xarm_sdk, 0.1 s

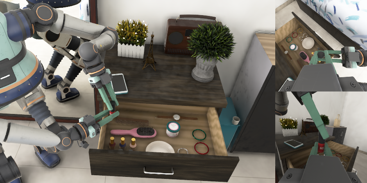R 463 268 755, 3 100 0, 100 -3 0, 20. L 465 262 801, 53 6 -84, 10 -100 0, 21. Camera 1044 -212 1572, -51 53 -68, 69 72 5
right.set_servo_cartesian([462.7, 268.1, 754.8, -85.4, -89.8, -6.2])
right.set_gripper_position(209)
left.set_servo_cartesian([465.1, 261.5, 801.4, -179.7, -32.4, 5.5])
left.set_gripper_position(228)

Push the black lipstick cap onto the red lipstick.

right.set_servo_cartesian([462.0, 269.1, 760.6, -20.2, -89.5, -71.3])
right.set_gripper_position(104)
left.set_servo_cartesian([464.8, 261.9, 806.7, -179.7, -31.8, 5.5])
left.set_gripper_position(140)
